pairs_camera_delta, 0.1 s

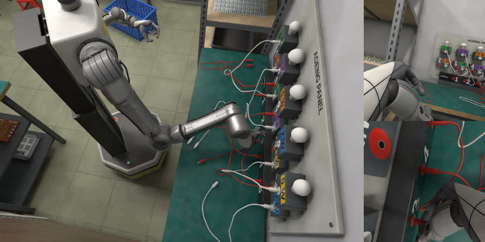R 354 62 1048, 66 -31 68, -9 87 48, 0, tips 18 38 123, 19 60 124, 7 48 68, -11 47 60. L -153 -464 1272, 49 86 14, -85 44 28, 11, tips 17 -32 122, 18 -70 124, 7 -47 80, -11 -44 71. Base. Camera 1868, -2 -45 -90

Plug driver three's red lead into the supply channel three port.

R: position x=+8 y=+1 z=-1 rotation rx=+0.0 ry=+0.1 rz=+0.0 thumb thumb_x=+4 thumb_y=+26 thumb_z=-12 index index_x=+5 index_y=-24 index_z=-16 middle middle_x=+0 middle_y=+0 middle_z=+0 ring ring_x=+0 ring_y=+0 ring_z=+0 | L: position x=+0 y=+0 z=+0 rotation rx=+0.0 ry=-0.1 rz=+0.0 grip=+1 thumb thumb_x=+0 thumb_y=+0 thumb_z=+0 index index_x=+0 index_y=+0 index_z=-1 middle middle_x=+0 middle_y=+0 middle_z=+0 ring ring_x=+0 ring_y=+0 ring_z=+0
